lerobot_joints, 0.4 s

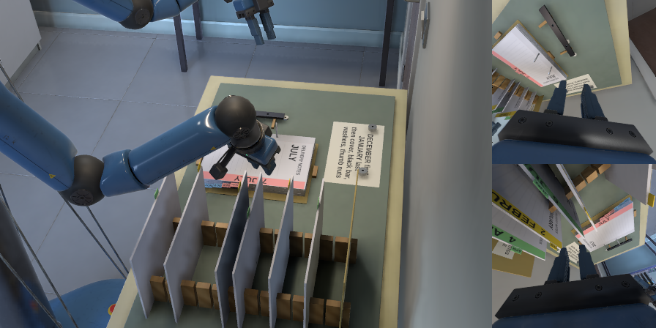R joints -8 24 93 22 -102 -40, 600 -63 275, 19 40 -90, -83 55 7, 22. L joints 38 37 66 28 -100 -82, 595 482 244, 30 -36 -88, 76 65 0, 30. Torso joints 833. Base. Camera 651 -1073 1214, -6 73 -68, 100 3 -6
{"right_j1.pos": -7.7, "right_j2.pos": 24.5, "right_j3.pos": 93.1, "right_j4.pos": 22.0, "right_j5.pos": -101.9, "right_j6.pos": -40.2, "right_grip.pos": 23, "left_j1.pos": 37.6, "left_j2.pos": 37.0, "left_j3.pos": 65.6, "left_j4.pos": 28.2, "left_j5.pos": -99.9, "left_j6.pos": -81.6, "left_grip.pos": 32, "t1.pos": 832.8, "forward.pos": 0.0, "left.pos": 0.0, "turn_left.pos": 0.0}

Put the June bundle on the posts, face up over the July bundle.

{"right_j1.pos": 0.7, "right_j2.pos": 23.0, "right_j3.pos": 94.2, "right_j4.pos": 26.9, "right_j5.pos": -108.9, "right_j6.pos": -63.9, "right_grip.pos": 23, "left_j1.pos": 37.6, "left_j2.pos": 37.0, "left_j3.pos": 65.5, "left_j4.pos": 28.2, "left_j5.pos": -99.8, "left_j6.pos": -81.7, "left_grip.pos": 32, "t1.pos": 832.8, "forward.pos": 0.0, "left.pos": -0.1, "turn_left.pos": 0.0}
